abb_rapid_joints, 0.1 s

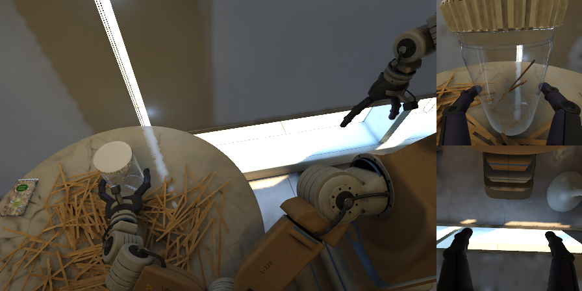R joints 134 -10 -86 93 -84 37 106, 284 13 167, 0 0 -100, 0 100 0, 126, tips 0 -74 146, 0 74 147. L joints 139 136 -107 82 -49 23 135, 292 721 63, 96 9 -28, 9 -100 0, 105, tips 0 62 147, 0 -59 147. Torso joints 314. Camera -140 518 728, 59 -10 -80, -19 -98 -1
T_ROB_R: MoveAbsJ [133.5,-10.1,-86.1,92.8,-83.9,36.8,106.4], vmax, fine, tool0;
T_ROB_R: g_MoveTo 126.1;
T_ROB_R: Set_thumb [0.0,-74.4,146.1];
T_ROB_R: Set_index [0.0,73.6,146.7];
T_ROB_L: MoveAbsJ [138.6,135.7,-107.1,81.9,-49.0,23.2,134.6], vmax, fine, tool0;
T_ROB_L: g_MoveTo 105.0;
T_ROB_L: Set_thumb [0.0,62.5,146.7];
T_ROB_L: Set_index [0.0,-59.2,147.4];
Set_torso [313.8];

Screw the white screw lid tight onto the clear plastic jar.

T_ROB_L: g_MoveTo 97.9;
T_ROB_L: Set_thumb [0.0,57.7,145.7];
T_ROB_L: Set_index [0.0,-56.5,146.7];
